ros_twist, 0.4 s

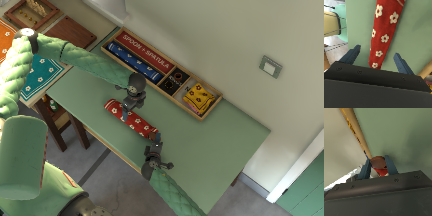R 603 -53 40, 76 49 -43, -45 -7 -89, 39. L 618 107 95, -21 -1 -98, 98 -1 -21, 96. Base. Camera 16 -562 1809, 36 30 -88, 64 -77 0

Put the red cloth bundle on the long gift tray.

right_twist: {linear: {x: 0.000, y: 0.000, z: 0.000}, angular: {x: 0.00, y: 0.00, z: 0.00}}
right_gripper: {position: 0.030}
left_twist: {linear: {x: -0.005, y: -0.005, z: -0.030}, angular: {x: 0.00, y: -0.08, z: 0.00}}
left_gripper: {position: 0.093}
cmd_vel: {linear: {x: 0.000, y: 0.000}, angular: {z: 0.000}}
